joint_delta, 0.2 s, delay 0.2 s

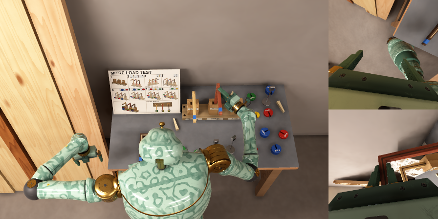R joints -9 33 29 106 119 -50 -140, 471 -426 310, 91 42 0, 0 0 -100, 19. L joints 97 80 -109 131 113 -97 -104, 306 340 224, -7 0 -100, -9 -100 0, 110. Torso joints 418. Base. Camera -458 58 1961, 48 -9 -87, -26 -96 -5

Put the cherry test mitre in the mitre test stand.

R502487499488507490480481
